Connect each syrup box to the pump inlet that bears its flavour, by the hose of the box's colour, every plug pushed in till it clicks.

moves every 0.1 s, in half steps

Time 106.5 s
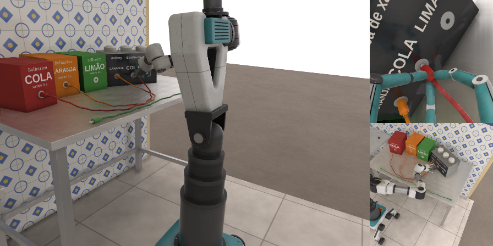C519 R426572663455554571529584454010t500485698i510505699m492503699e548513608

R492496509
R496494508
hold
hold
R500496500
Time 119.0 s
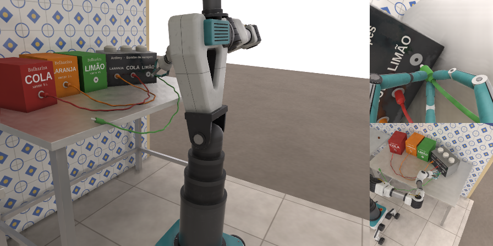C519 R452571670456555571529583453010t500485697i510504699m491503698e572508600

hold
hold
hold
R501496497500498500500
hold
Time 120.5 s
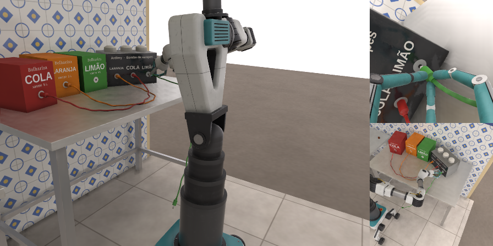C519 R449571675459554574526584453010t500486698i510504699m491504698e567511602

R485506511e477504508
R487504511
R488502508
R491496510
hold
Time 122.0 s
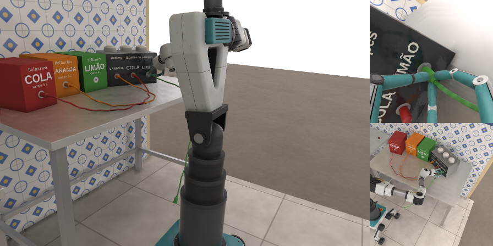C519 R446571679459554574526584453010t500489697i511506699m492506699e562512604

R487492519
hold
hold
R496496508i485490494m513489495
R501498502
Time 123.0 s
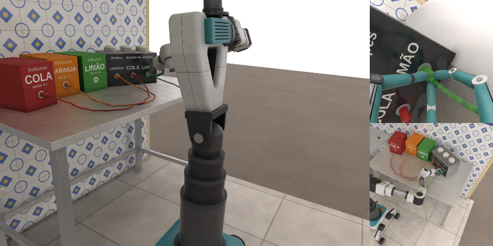C519 R446572679459553574526585453009t500487697i511504700m492505699e562512604

hold
hold
hold
hold
R503496495
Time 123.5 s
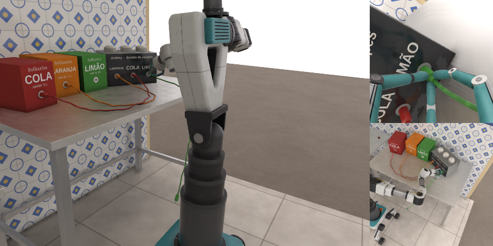C519 R446572679459553574526585453009t500487698i511504700m492504699e562512604

hold
hold
Rt500507498i484493493m514493494
hold
hold
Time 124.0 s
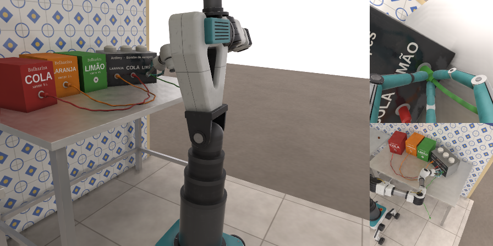C519 R446572679459553574526585453009t500487698i510504700m492504699e562512604

hold
hold
hold
hold
hold
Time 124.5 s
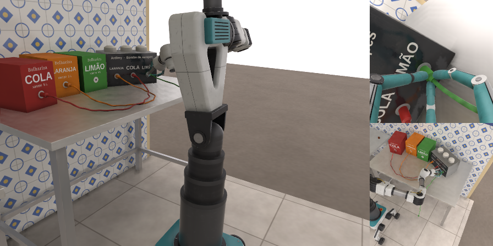C519 R446572679459553574526585453009t500487698i510504699m492504699e562512604

hold
hold
hold
hold
hold
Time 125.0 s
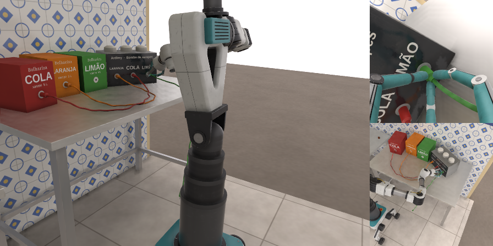C519 R446572679459553574526585453009t500487698i510504699m492504699e562512604

hold
hold
hold
hold
hold
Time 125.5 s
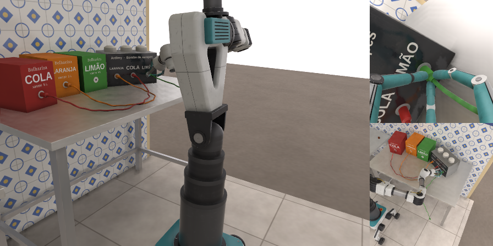C519 R446572679459553574526585453009t500487698i510504699m492504699e562512604

hold
hold
hold
hold
hold
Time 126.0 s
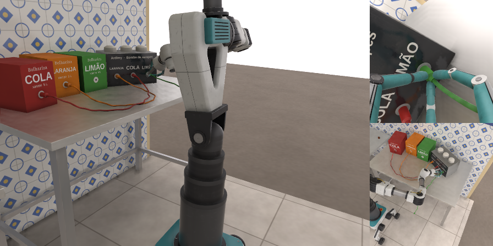C519 R446572679459553574526585453009t500487698i510504699m492504699e562512604

hold
hold
hold
hold
hold
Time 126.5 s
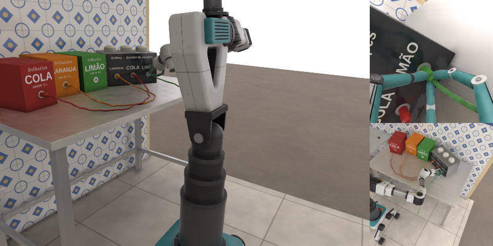C519 R446572679459553574526585453009t500487698i510504699m492504699e562512604

hold
hold
hold
hold
hold
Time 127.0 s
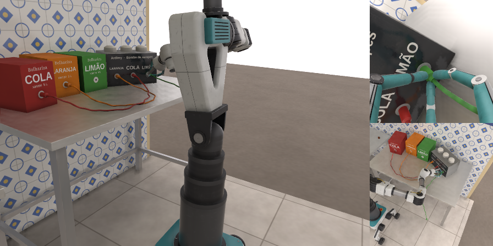C519 R446572679459553574526585453009t500487698i510504699m492504699e562512604

hold
hold
hold
hold
Rt500506498i487495494m512494495
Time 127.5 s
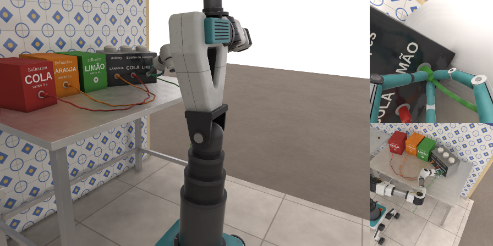C519 R446572679459553574526585453009t500487698i510504699m492504699e562512604

R503496495t500501500i495499497m504499498
Rt500495501i504504499m495504500
Rt500494502i507506501m491506501
Rt500494502i507506501m491507501
Rt500497501i504503501m495503501
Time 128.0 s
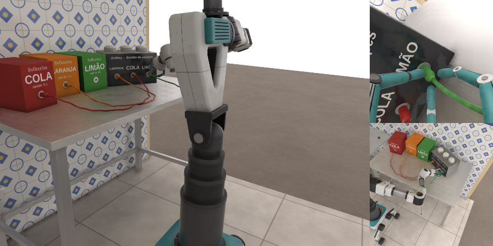C519 R446572679459553574526584453027t500480700i517510700m483510700e562512604

R508484485503494501500m499501500
R523462463503484503500t500501500
R538446437504472505500
R542442416504464507500
R535454402505458509500
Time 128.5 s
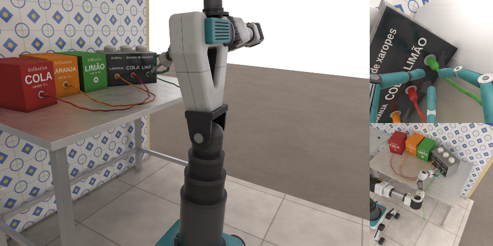C519 R451563668446550568530587460027t500480700i518510700m483510700e574506599

R524468395503456509500
R517482393503454509500e574466450
R514488390505452509500e568480450
R512494391505452509500e562498452
R511498389504452507500e559518451
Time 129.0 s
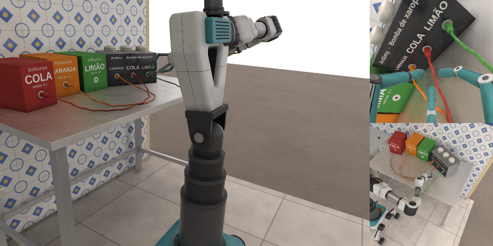C519 R453560643423543547535590475027t500480700i518510700m483510700e590499588

R510498391503454508500e557542449
R510496391503454508500
R507496390503452508500
R505496389504452507500
R502496387504452507500
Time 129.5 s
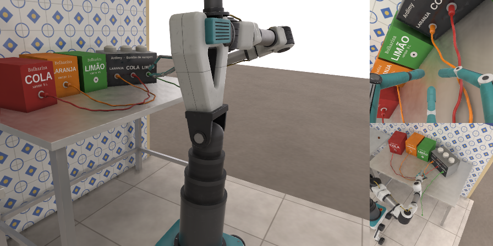C519 R454559618410538520537592490027t500480700i518510700m483510700e602509577

R499494384504452507500
R496494381504452505500
R493496378505452503500
R488498375504454501500
R485500374506456498500
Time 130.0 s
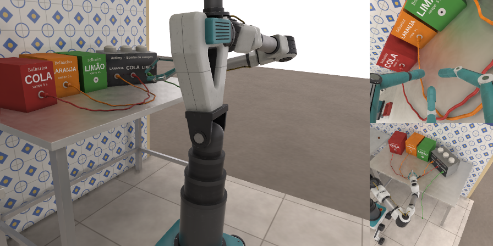C519 R453559590407535489535593506027t500480700i518510700m483510700e605519572

R481500374505458496500
R478502372506460494500
R473504374508462491500
R468506374506464487500
R464506373508466485500
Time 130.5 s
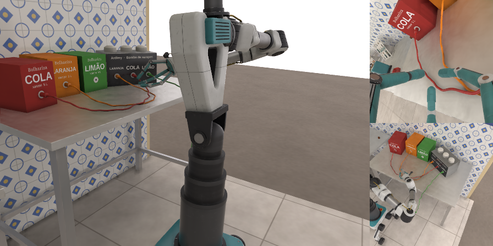C519 R448561561416542465537591521027t500480700i518510700m483510700e598514581

R462508374507468483500
R459508372507470483500
R457510373509470482500
R457510373509470482500
R456514374509470482500
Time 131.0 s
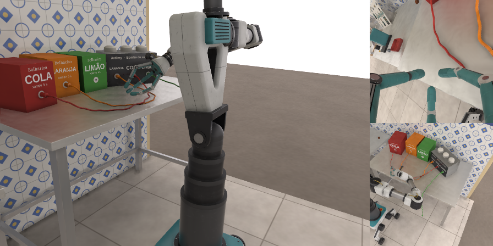C519 R440564533432554451542584535027t500480700i518510700m483510700e573508599

R459526391509474482500
R464542419509476482500e360496543
R477544449506482487500e403498524
R489530474e448498509
R498512488501496497500e488504502
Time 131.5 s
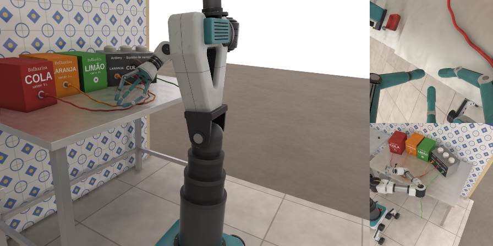C519 R434572520445563445544578545027t500480700i518510700m483510700e546508608

hold
hold
hold
hold
hold
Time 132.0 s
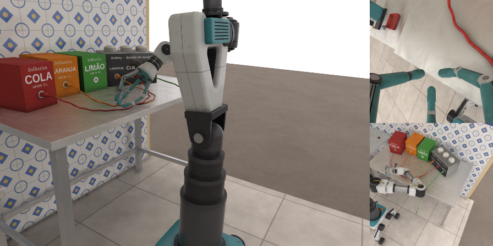C519 R435573520445563444544578545027t500480700i518510700m483510700e546508608

hold
hold
hold
hold
hold
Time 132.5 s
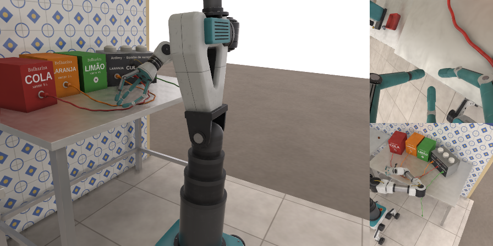C519 R435573520445563444544578545027t500480700i518510700m483510700e546508608

hold
hold
hold
hold
hold
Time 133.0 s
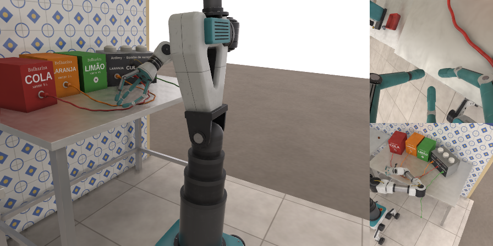C519 R435573520445563444544578545027t500480700i518510700m483510700e546508608

hold
hold
hold
hold
hold
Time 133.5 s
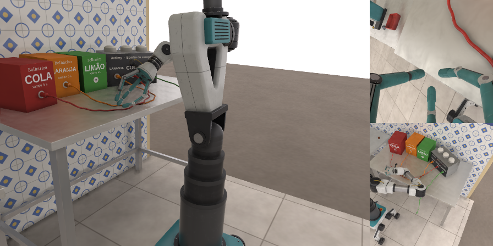C519 R435573520445563444544578545027t500480700i518510700m483510700e546508608

hold
hold
hold
hold
hold
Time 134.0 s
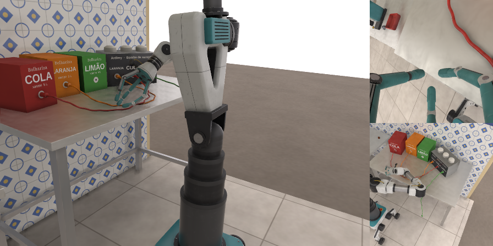C519 R435573520445563444544578545027t500480700i518510700m483510700e546508608

hold
hold
hold
hold
hold
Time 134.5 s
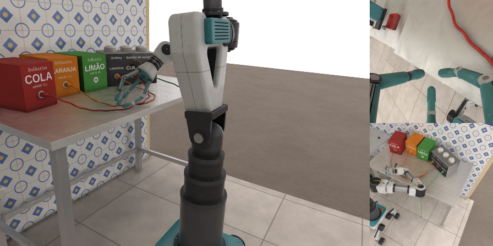C519 R435573520445563444544578545027t500480700i518510700m483510700e546508608

hold
hold
hold
hold
hold
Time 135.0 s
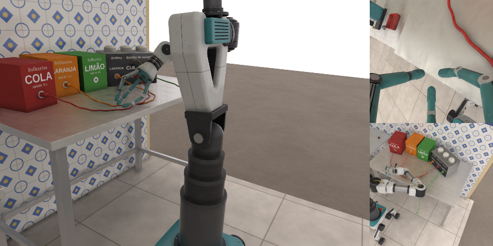C519 R435573520445563444544578545027t500480700i518510700m483510700e546508608

hold
hold
hold
hold
hold
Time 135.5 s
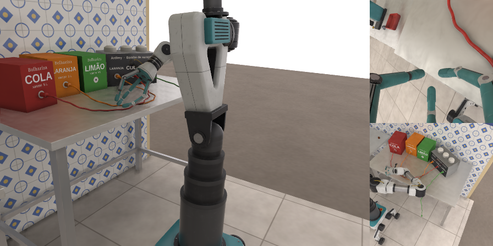C519 R435573520445563444544578545027t500480700i518510700m483510700e546508608

hold
hold
hold
hold
hold
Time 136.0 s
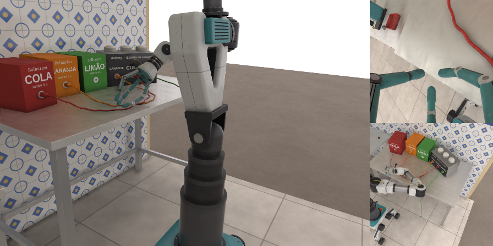C519 R435573520445563444544578545027t500480700i518510700m483510700e546508608

hold
hold
hold
hold
hold
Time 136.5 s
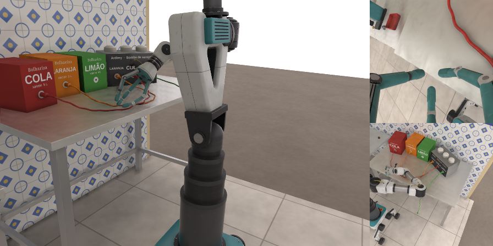C519 R435573520445563444544578545027t500480700i518510700m483510700e546508608

hold
hold
hold
hold
hold
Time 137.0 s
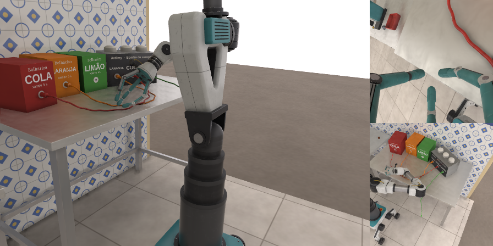C519 R435573520445563444544578545027t500480700i518510700m483510700e546508608

hold
hold
hold
hold
hold
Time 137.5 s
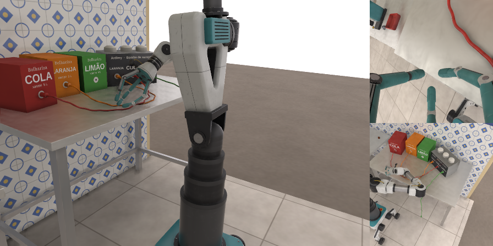C519 R435573520445563444544578545027t500480700i518510700m483510700e546508608

hold
hold
hold
hold
hold
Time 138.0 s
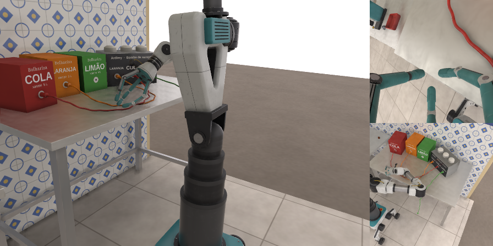C519 R435573520445563444544578545027t500480700i518510700m483510700e546508608

hold
hold
hold
hold
hold
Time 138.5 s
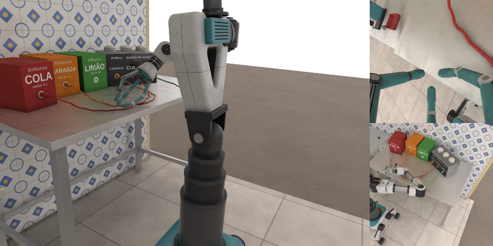C519 R435573520445563444544578545027t500480700i518510700m483510700e546508608

hold
hold
hold
hold
hold
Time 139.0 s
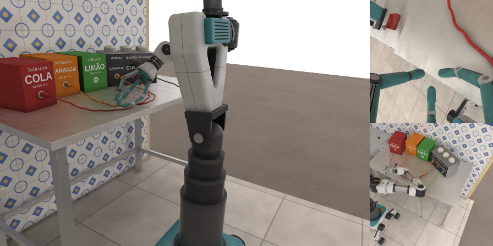C519 R435573520445563444544578545027t500480700i518510700m483510700e546508608

hold
hold
hold
hold
hold
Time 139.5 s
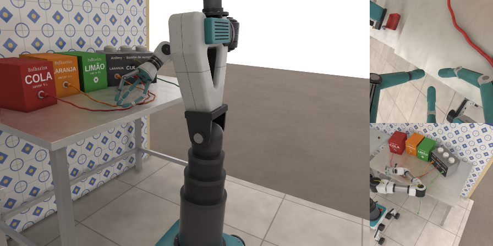C519 R435573520445563444544578545027t500480700i518510700m483510700e546508608

hold
hold
hold
hold
hold
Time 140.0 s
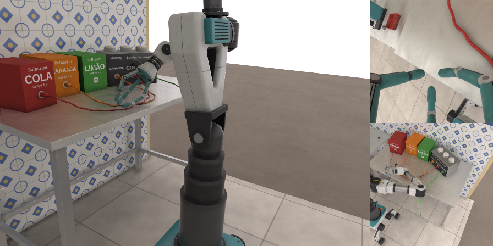C519 R435573520445563444544578545027t500480700i518510700m483510700e546508608

hold
hold
hold
hold
hold
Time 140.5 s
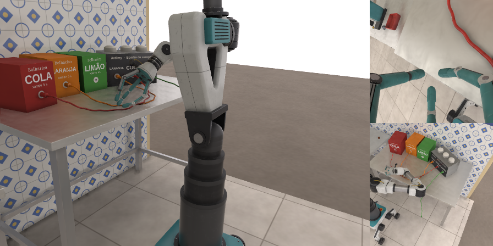C519 R435573520445563444544578545027t500480700i518510700m483510700e546508608

hold
hold
hold
hold
hold
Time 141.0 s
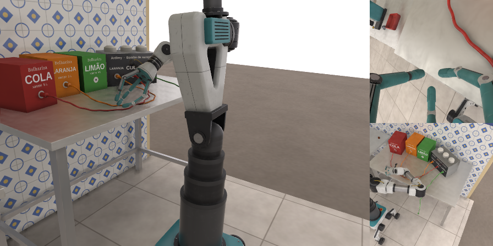C519 R435573520445563444544578545027t500480700i518510700m483510700e546508608

hold
hold
hold
hold
hold
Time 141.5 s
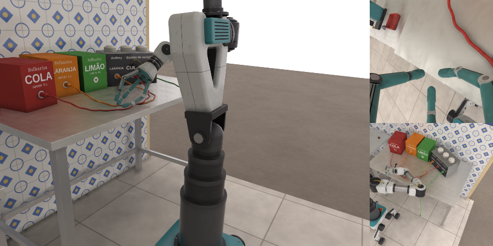C519 R435573520445563444544578545027t500480700i518510700m483510700e546508608

hold
hold
hold
hold
hold
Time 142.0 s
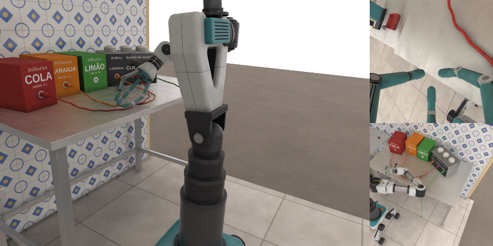C519 R435573520445563444544578545027t500480700i518510700m483510700e546508608

hold
hold
hold
hold
hold
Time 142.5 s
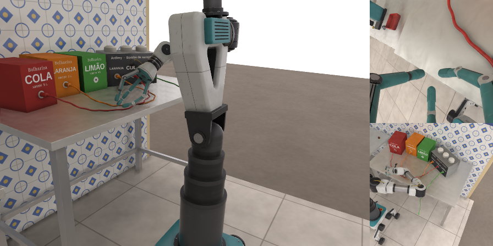C519 R435573520445563444544578545027t500480700i518510700m483510700e546508608

hold
hold
hold
hold
hold
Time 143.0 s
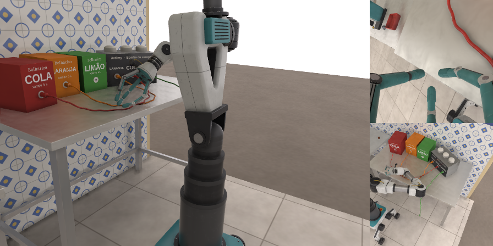C519 R435573520445563444544578545027t500480700i518510700m483510700e546508608

hold
hold
hold
hold
hold
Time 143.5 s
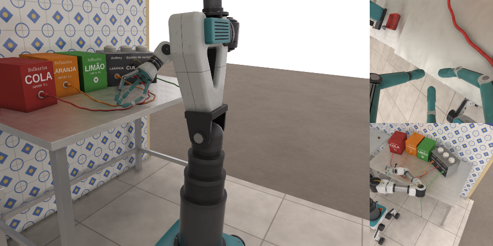C519 R435573520445563444544578545027t500480700i518510700m483510700e546508608

hold
hold
hold
hold
hold
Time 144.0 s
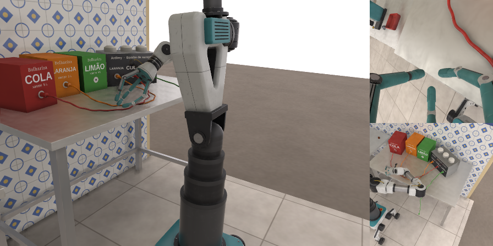C519 R435573520445563444544578545027t500480700i518510700m483510700e546508608

hold
hold
hold
hold
hold
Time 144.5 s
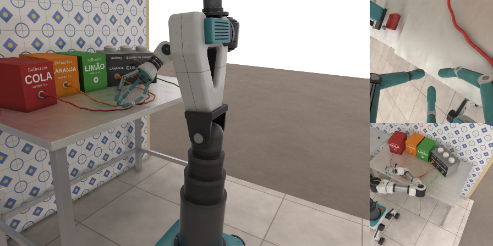C519 R435573520445563444544578545027t500480700i518510700m483510700e546508608

hold
hold
hold
hold
hold
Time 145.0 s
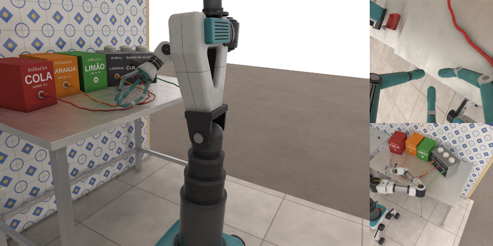C519 R435573520445563444544578545027t500480700i518510700m483510700e546508608

hold
hold
hold
hold
hold
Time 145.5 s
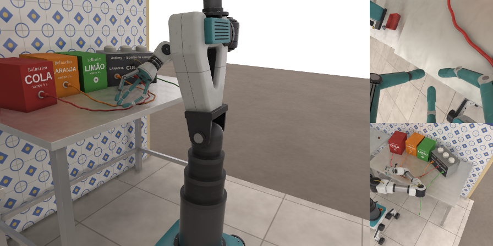C519 R435573520445563444544578545027t500480700i518510700m483510700e546508608

hold
hold
hold
hold
hold
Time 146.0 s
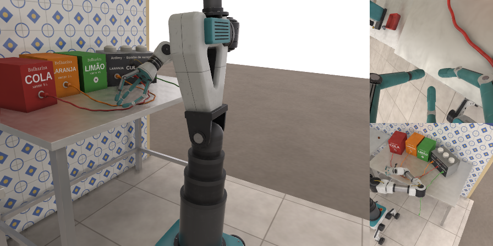C519 R435573520445563444544578545027t500480700i518510700m483510700e546508608

hold
hold
hold
hold
hold
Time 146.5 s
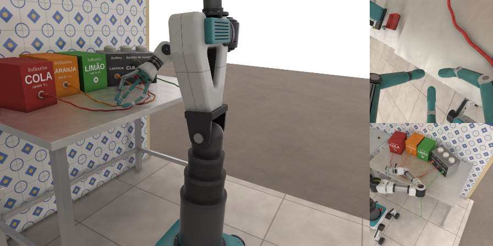C519 R435573520445563444544578545027t500480700i518510700m483510700e546508608

hold
hold
hold
hold
hold
